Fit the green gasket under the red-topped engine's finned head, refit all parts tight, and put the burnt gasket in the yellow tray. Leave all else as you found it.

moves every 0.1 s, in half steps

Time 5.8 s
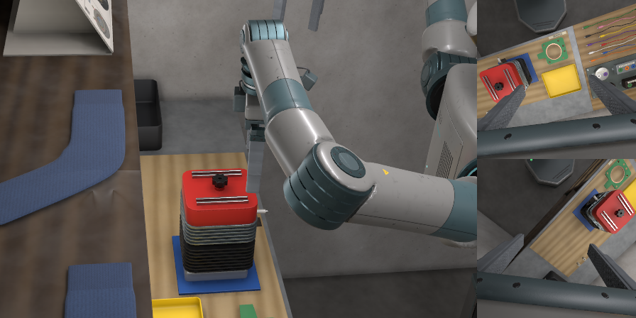C536 R548719692493599485429485431128e632663731 L520722553500600500499500400128e542668472

R523546526478568490500e526582536
R521550519477566488500e522588535
R516554510477566486500e513594534
R511556501476566484500e503596530
R505558490476566483500e494598527
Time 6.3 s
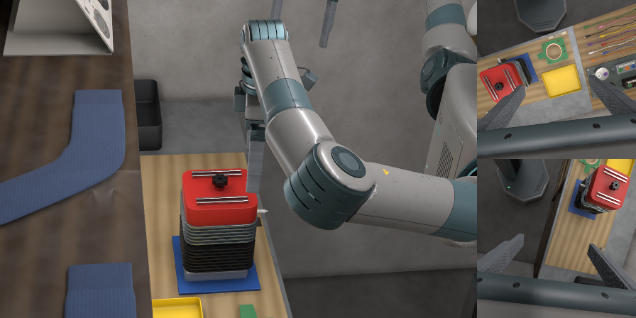C536 R551730696491596473404484477128e637681738 L520722553500600500499500400128e542668472

R500560479474564479500e484598524
R495560470476562476500e473602521
R489560459477558474500e459600517
R484556450478556471500e450604516
R479552440480554471500e438602509
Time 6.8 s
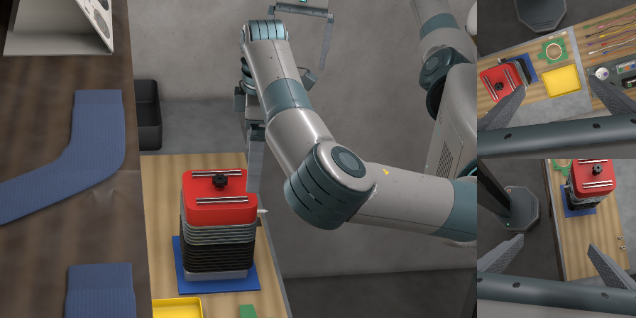C536 R549741691492592462401498515128e633699742 L520722553500600500499500400128e542668472

R475548433482552470500e430600503
R470542425484548469500e418590499 Le497504503
R468536418487546466500e410582495
R466530412490544468500e399568486
R464524405496542466500e392556482
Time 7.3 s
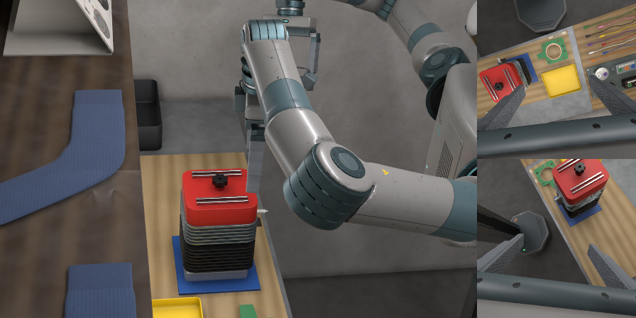C536 R542750675498588453415523547128e618716742 L520722553500600500499500400128e542668472

R466518404498538467500e390544476
R467512403502538468500e389530472
R470506405506536471500e389518468
R473500408510536472500e391506465
R476496411513534475500e388494458
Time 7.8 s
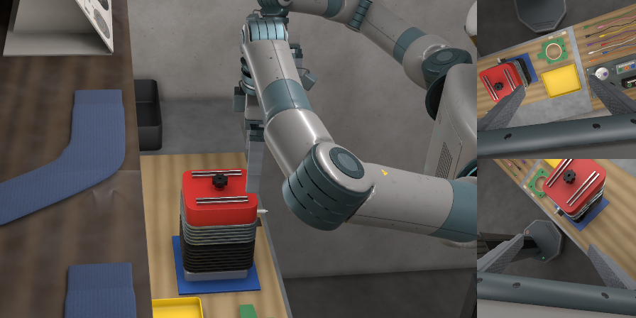C536 R536752657506589455436538567128e598722737 L520722553500600500499500400128e542668472

R479494414517534476500e392484456
R481490418519532479500e398474455
R482490424522532483500e401466452
R484488430523532486500e409458451
R486486435524532488500e413454450
